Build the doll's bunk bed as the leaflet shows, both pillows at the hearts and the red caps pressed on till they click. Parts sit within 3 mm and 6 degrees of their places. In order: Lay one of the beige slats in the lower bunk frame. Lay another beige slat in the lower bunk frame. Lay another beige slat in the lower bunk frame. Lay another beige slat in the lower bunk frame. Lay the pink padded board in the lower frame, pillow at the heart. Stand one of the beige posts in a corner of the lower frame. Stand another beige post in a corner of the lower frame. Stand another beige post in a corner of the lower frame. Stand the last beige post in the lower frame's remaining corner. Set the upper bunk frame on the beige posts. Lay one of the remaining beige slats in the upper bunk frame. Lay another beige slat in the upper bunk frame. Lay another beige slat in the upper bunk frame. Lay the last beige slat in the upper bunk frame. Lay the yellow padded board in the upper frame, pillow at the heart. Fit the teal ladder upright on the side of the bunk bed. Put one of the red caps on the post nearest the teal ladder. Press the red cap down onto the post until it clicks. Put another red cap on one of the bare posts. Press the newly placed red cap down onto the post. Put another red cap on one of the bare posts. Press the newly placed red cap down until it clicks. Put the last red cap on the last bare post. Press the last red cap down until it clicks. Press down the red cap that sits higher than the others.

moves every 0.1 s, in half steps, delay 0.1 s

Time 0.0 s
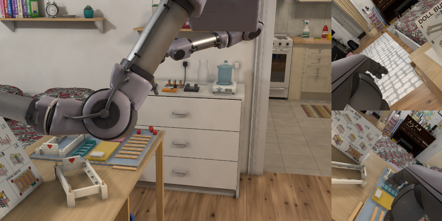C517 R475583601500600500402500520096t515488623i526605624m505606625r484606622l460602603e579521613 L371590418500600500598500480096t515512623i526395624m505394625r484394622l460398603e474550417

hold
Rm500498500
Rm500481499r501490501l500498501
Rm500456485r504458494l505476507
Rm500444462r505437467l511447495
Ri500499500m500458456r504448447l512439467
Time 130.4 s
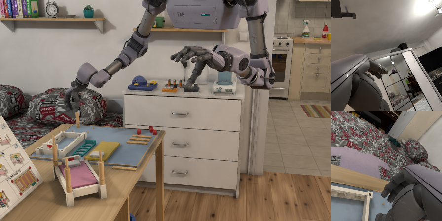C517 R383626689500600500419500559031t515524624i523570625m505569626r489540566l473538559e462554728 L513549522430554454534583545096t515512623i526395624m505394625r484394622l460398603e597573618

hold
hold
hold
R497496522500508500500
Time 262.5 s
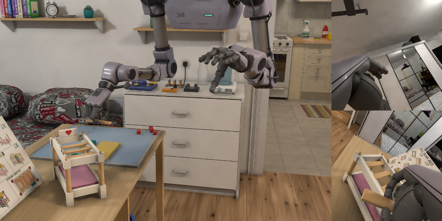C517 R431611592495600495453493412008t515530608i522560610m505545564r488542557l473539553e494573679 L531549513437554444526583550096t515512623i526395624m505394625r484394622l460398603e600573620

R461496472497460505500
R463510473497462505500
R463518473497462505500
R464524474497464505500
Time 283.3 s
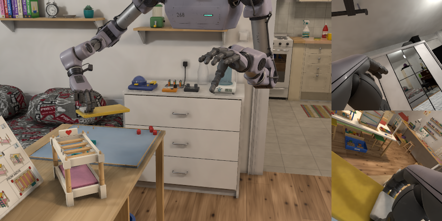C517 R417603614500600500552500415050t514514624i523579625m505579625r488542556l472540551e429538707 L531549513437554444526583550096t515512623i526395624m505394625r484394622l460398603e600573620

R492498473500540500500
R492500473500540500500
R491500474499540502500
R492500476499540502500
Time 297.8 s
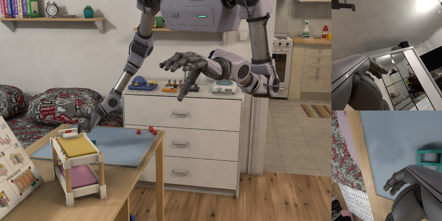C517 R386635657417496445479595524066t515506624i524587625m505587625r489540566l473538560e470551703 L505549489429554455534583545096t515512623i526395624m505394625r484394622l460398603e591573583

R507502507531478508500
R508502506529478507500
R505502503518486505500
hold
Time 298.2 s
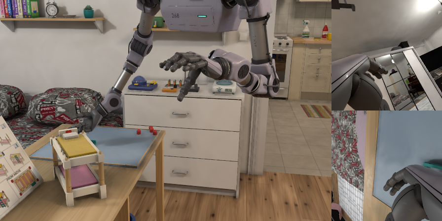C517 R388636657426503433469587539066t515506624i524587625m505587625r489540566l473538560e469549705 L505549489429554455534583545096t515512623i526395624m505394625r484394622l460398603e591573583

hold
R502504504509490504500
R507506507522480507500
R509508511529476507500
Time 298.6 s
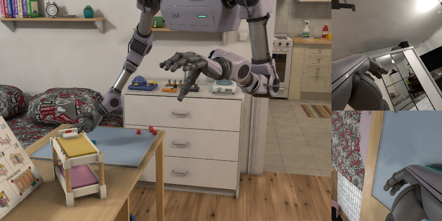C517 R389637658430506429464584542066t515506624i524587625m505587625r489540566l473538560e468549705 L505549488429554455534583545096t515512623i526395624m505394625r484394622l460398603e591573583

R511510512529476507500
R510510514529476507500
R510510514529476507500
R510512514529476507500
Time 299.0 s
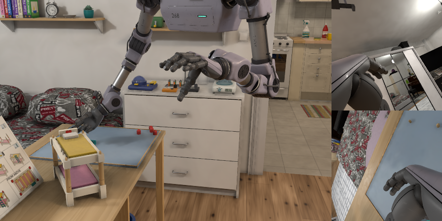C517 R392639660444520420450570552066t515506624i524587625m505587625r489540566l473538560e466546707 L505549489429554455534583545096t515512623i526395624m505394625r484394622l460398603e591573583

R512512515526478508500
R512514515526478508500
R512514518529476507500
R513514516529476507500
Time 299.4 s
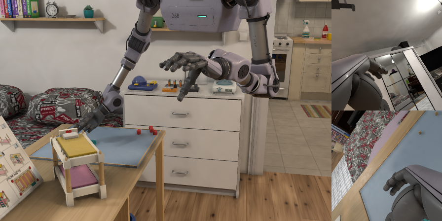C517 R395643663456533416438556555066t515506624i524587625m505587625r489540566l473538560e465545707 L505549489429554455534583545096t515512623i526395624m505394625r484394622l460398603e591573583

R513514516527476506500
R513514516527478506500
R512514515527476506500
R513514513526476508500
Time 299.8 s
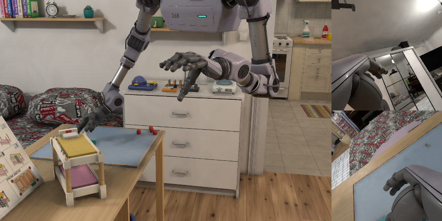C517 R398646667468548418426542553066t515506624i524587625m505587625r489540566l473538560e465544708 L505549489429554455534583545096t515512623i526395624m505394625r484394622l460398603e591573583

R513514513528476509500
R513514513528478509500
R513514516527478506500
R514514514527476506500
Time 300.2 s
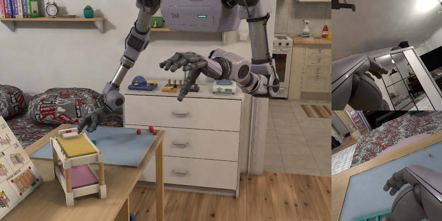C517 R401650670478561424416527547066t515506624i524587625m505587625r489540566l473538560e464544708 L505549489429554455534583545096t515512623i526395624m505394625r484394622l460398603e591573583

R514514514529476507500
R513514513527478506500
R513514513524478507500
R509512511520482506500
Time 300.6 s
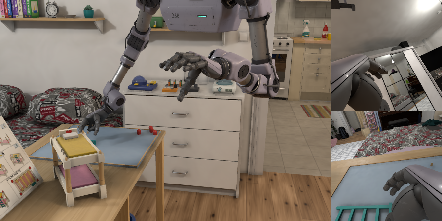C517 R404653673486574434408515536066t515506624i524587625m505587625r489540566l473538560e464543709 L505549489429554455534583545096t515512623i526395624m505394625r484394622l460398603e591573583

R507508507517486504500
R505504503511492502500
hold
hold
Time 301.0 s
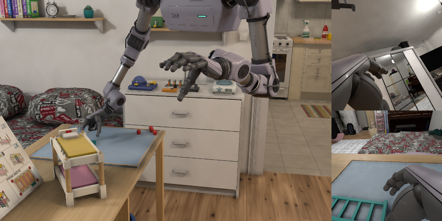C517 R405654675489579440405510531066t515506624i524587625m505587625r489540566l473538560e464543709 L505549489429554455534583545096t515512623i526395624m505394625r484394622l460398603e591573583

hold
Ri500501500m500499500
Rt500496501i501505501m500489498
Rt500489501i501512501m500466480
Rt500484499i501515499m500460461
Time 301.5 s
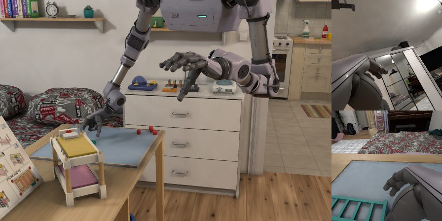C517 R405654675489579439405510531066t515504625i524590626m505580624r489540566l473538560e465543709 L505549489429554455534583545096t515512623i526395624m505394625r484394622l460398603e591573583

Rt500486498i501512498m500470457
hold
hold
Rm500500494
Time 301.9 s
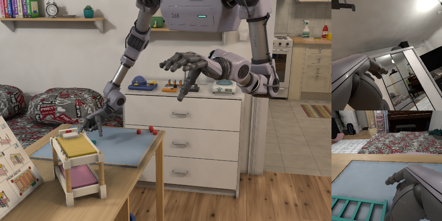C517 R405654675489579439405510531071t515489623i526605625m505543579r489540566l473538560e465543709 L505549489429554455534583545096t515512623i526395624m505394625r484394622l460398603e591573583

hold
R500504500t500508501i499497501
R500508500t500511501i499493501m500500499
R501512498t500513501i499490501
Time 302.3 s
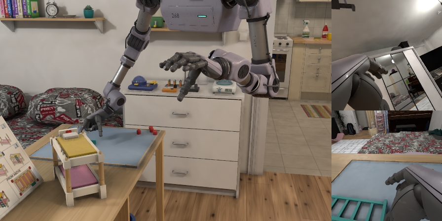C517 R405655675489579439405510531063t515495624i526602626m505544575r489540566l473538560e465544708 L505549489429554455534583545096t515512623i526395624m505394625r484394622l460398603e591573583

R501514498i499490500
R500514500t500506500i499490500
R500514500502500501500t500506500i500496500
R499514502t501520499i499485500m500500497r500501498l500500498
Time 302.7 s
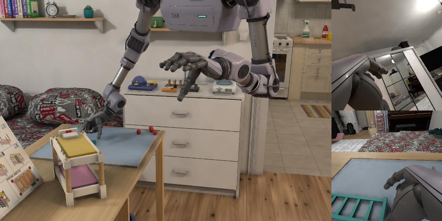C517 R405658675488579440405510531047t515504624i524590626m505543575r489540566l473538560e465547706 L505549489429554455534583545096t515512623i526395624m505394625r484394622l460398603e591573583

R500514500t500501500i500499500m500500499r500501500l500500499
R499518502i500500499m500500501r500500501l500500501
R500522500m500500502l500500501
R500520500i500502500m500500501
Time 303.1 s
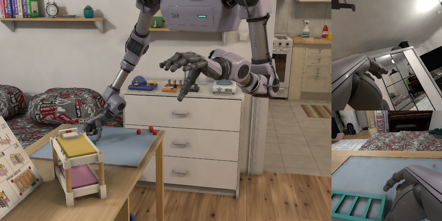C517 R405661675488579440405509531043t515507624i524587625m505543574r489540566l473538559e465549704 L505549489429554455534583545096t515512623i526395624m505394625r484394622l460398603e591573583

hold
hold
R500500500
hold
Rt500503500i500497500
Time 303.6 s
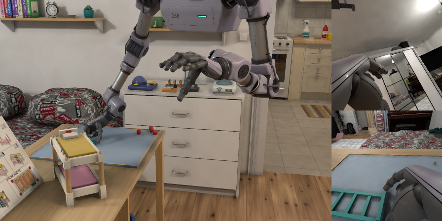C517 R405663675488579440405509531046t515505624i524588626m505543575r489540566l473538559e464551701 L505549489429554455534583545096t515512623i526395624m505394625r484394622l460398603e591573583

Rt500505500i499496500
Ri500496500
Rt500504500i500496500
Rt500503500i500495500
Rt500503500
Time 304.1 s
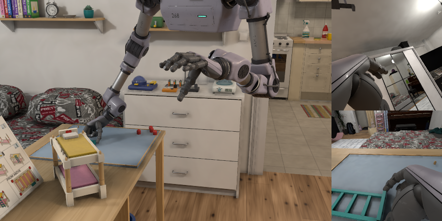C517 R405663675488579440405509531038t515510624i524583626m505543575r489540566l473538559e464551701 L505549489429554455534583545096t515512623i526395624m505394625r484394622l460398603e591573583

Rt500503500i500495500
Rt500503500i500499500
Ri499495499m500500499r500500499
Rt501511499i499488498m500500497r500500497l500500498
Rt501519497i498480496
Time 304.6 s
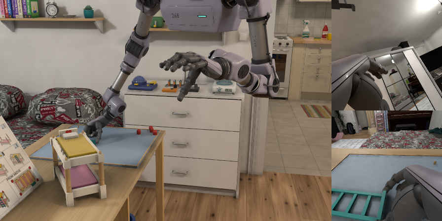C517 R405663675488579440405509531035t515512624i523579625m505543574r489540566l473538559e464551701 L505549489429554455534583545096t515512623i526395624m505394625r484394622l460398603e591573583

Rt501521497i498480496m500500497r500500497l500500497
Rt502523496i498478495m500500497r500500497
Rm500500497r500500497l500500498
Rm500500497r500500497l500500498
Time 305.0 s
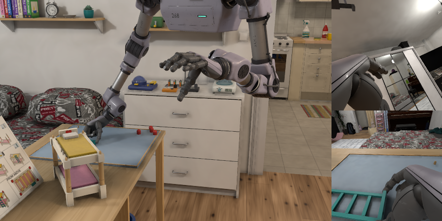C517 R405663674488579440405509531032t514514624i523578625m505544570r489540562l473538556e464551701 L505549489429554455534583545096t515512623i526395624m505394625r484394622l460398603e591573583

Rm500500497r500500497l500500498
hold
Rm500500497r500501497l500501498
hold
R499500502t504522496i498477495m500500497l500501498
Rm500501498r500501499l500501498
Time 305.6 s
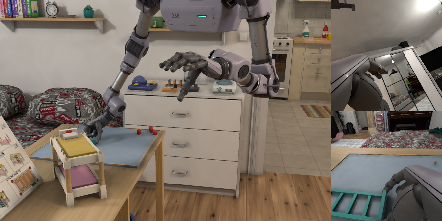C517 R405663675488579440405509531032t514514624i523578625m505544565r488541557l473538553e464551701 L505549489429554455534583545096t515512623i526395624m505394625r484394622l460398603e591573583

hold
hold
R500484500m500501499r500501499l500501499
R498468499497502501500
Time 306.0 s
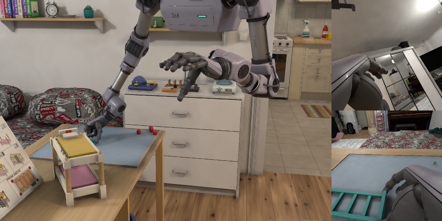C517 R405662675488579440405509531033t514514624i523578625m505545563r488542556l472540551e464550702 L505549488429554455534583545096t515512623i526395624m505394625r484394622l460398603e591573583

R494456494491506499500
R492454483485514497500
R486454474477520494500
R484458470473524494500
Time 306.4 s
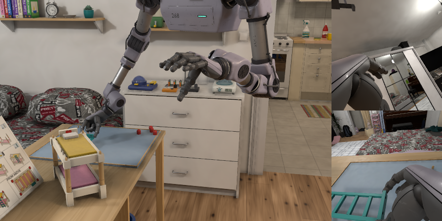C517 R404654672485575436408513536033t514514624i523578625m505545562r488543555l472540551e465545707 L505549489429554455534583545096t515512623i526395624m505394625r484394622l460398603e591573583

R482458466471526493500
R483460467471526493500
R482460466469526492500
R482460466469528492500
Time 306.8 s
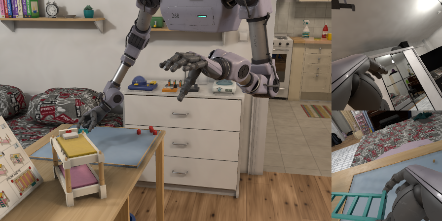C517 R400645665476562425417527549033t514514624i523578625m505545562r488543555l472540551e465542710 L505549489429554455534583545096t515512623i526395624m505394625r484394622l460398603e591573583

R483458465468528493500
R483460465470528494500
R484460466471526493500
R483460465471526493500
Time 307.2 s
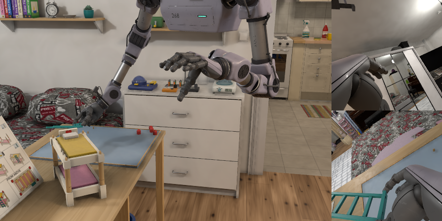C517 R396636658464547420429543557033t514514624i523578625m505545562r488543555l472540551e466540712 L505549489429554455534583545096t515512623i526395624m505394625r484394622l460398603e591573583

R483460465470526494500
R483460465470526494500
R483460465471528493500
R482458462471528493500
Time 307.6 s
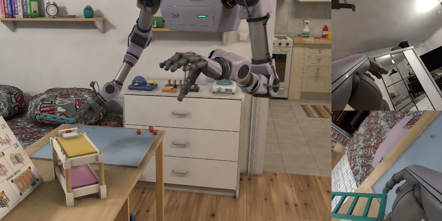C517 R392627651451533419443558558033t514514624i523578625m505545562r488543555l472540551e468541712 L505549489429554455534583545096t515512623i526395624m505394625r484394622l460398603e591573583

R484460463471526493500
R482458462470528494500t505522496
R482460462471528493500
R482460462471526493500
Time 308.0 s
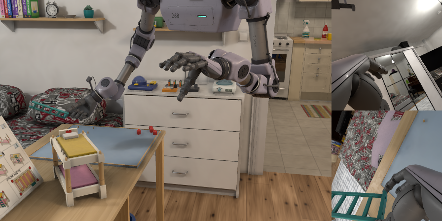C517 R387617642436519426460575553033t515514624i523578625m505545562r488543555l472540551e472544710 L505549489429554455534583545096t515512623i526395624m505394625r484394622l460398603e591573583

R482458462470528494500
R481458463470528494500
R483458460471528493500
R482458462471526493500
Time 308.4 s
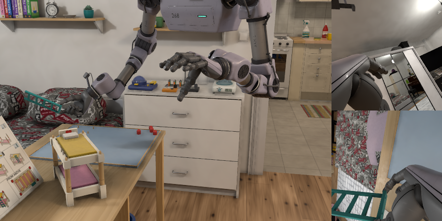C517 R383608635423508437474587543033t516514624i523578625m505545562r488543555l472540551e474549706 L505549489429554455534583545096t515512623i526395624m505394625r484394622l460398603e591573583

R482458462471526493500
R482458462471528493500
R483460460471528493500
R483462460469526492500t502522496
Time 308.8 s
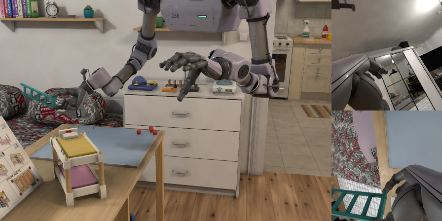C517 R379599627412501452486595528033t516514624i523578625m505545562r488543555l472540551e475555700 L505549489429554455534583545096t515512623i526395624m505394625r484394622l460398603e590573583

R488468461471524490500
R493476460470522487500
R502486458469520484500
R506492458469518482500
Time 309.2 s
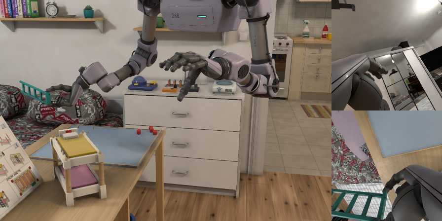C517 R377594621406500465497599510033t515514624i523578625m505545562r488543555l472540551e475560693 L505549489429554455534583545096t515512623i526395624m505394625r484394622l460398603e590573583

R508496460469516482500
R508498460469516482500
R509498461469516482500
R509498458467516481500
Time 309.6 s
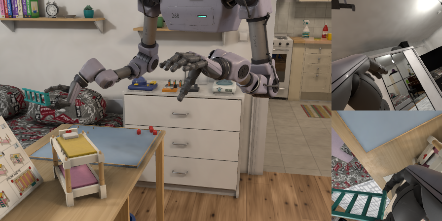C517 R379594612403507477511598485033t515514624i523578625m505545562r488543555l472540551e477566682 L505549489429554455534583545096t515512623i526395624m505394625r484394622l460398603e590573583

R508498460467516481500
R508498460469516482500
R509498461470516480500
R509498461468516479500
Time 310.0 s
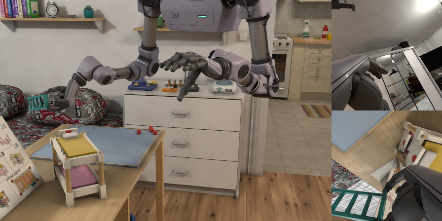C517 R381594605402516485520591464033t515514624i523578625m505545562r488543555l472540551e477569676 L505549489429554455534583545096t515512623i526395624m505394625r484394622l460398603e590573583

R508496460469514482500
R509498458469514482500
R513498451467514481500
R517496446468512479500
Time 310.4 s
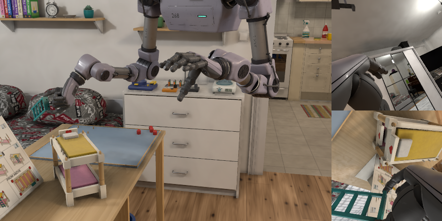C517 R383594596404527491527577443033t515514624i523578625m505545562r488543555l472540551e477571669 L505549489429554455534583545096t515512623i526395624m505394625r484394622l460398603e590573583

R520496441468508479500
R520496437467508478500
R520498437467508478500
R522500435467506478500
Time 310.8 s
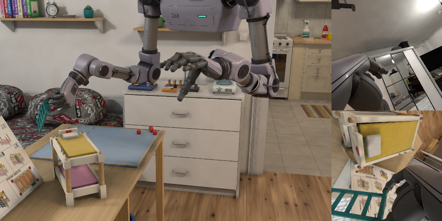C517 R388594584409539490533557425033t515514624i523578625m505545562r488543555l472540551e479574660 L505549489429554455534583545096t515512623i526395624m505394625r484394622l460398603e590573583

R524508435468506479500
R524518435469506477500
R524532435469504477500
R524544435468502479500
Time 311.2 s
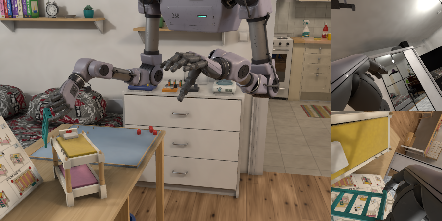C517 R394598568416552483537530412033t515514624i523578625m505545562r488543555l472540551e483575649 L505549488429554455534583545096t515512623i526395624m505394625r484394622l460398603e590573583

R527556434468502479500
R527562434468500479500
R527564434470500480500
R525562440472500481500
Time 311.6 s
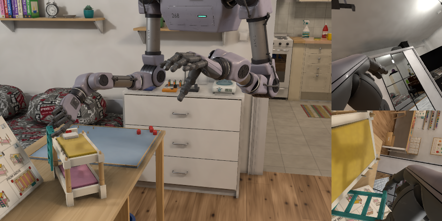C517 R400610554425559472538504408033t515514624i523578625m505545562r488543555l472540551e485575643 L505549489429554455534583545096t515512623i526395624m505394625r484394622l460398603e590573583

R522552450477500484500
R514540464482500488500
R509522479490500493500
R503508492
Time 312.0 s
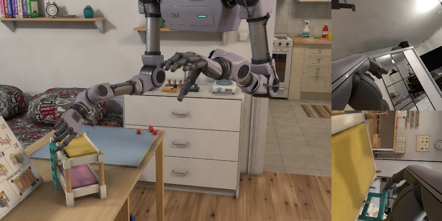C517 R403618546430561464537489408033t515514624i523578625m505545562r488543555l472540551e485575639 L505549489429554455534583545096t515512623i526395624m505394625r484394622l460398603e590573583

hold
hold
R512502508
R523504513497502501500
R529506514
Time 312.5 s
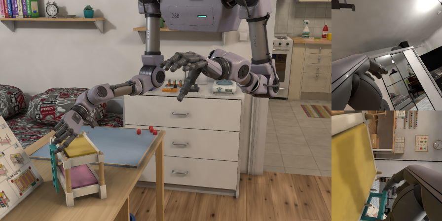C517 R404618546430561464537489408033t515514624i523578625m505545562r488543555l472540551e485575639 L505549488429554455534583545096t515512623i526395624m505394625r484394622l460398603e591573583

R521506512
R511506505
R503508502
R500508500
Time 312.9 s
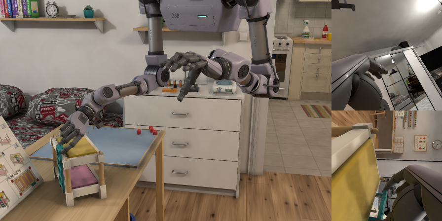C517 R408620548429561464536488408033t515514624i523578625m505545562r488543555l472540551e489575641 L505549489429554455534583545096t515512623i526395624m505394625r484394622l460398603e591573583

R500508500
R500510500
R500512500
R500508500
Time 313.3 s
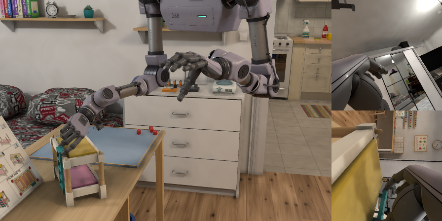C517 R408622548429561464536487408033t515514624i523578625m505545562r488543555l472540551e489575641 L505549489429554455534583545096t515512623i526395624m505394625r484394622l460398603e591573583

hold
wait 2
Rt502511499i499489499
Rt501500500i500499500
Rt500499500i500501500
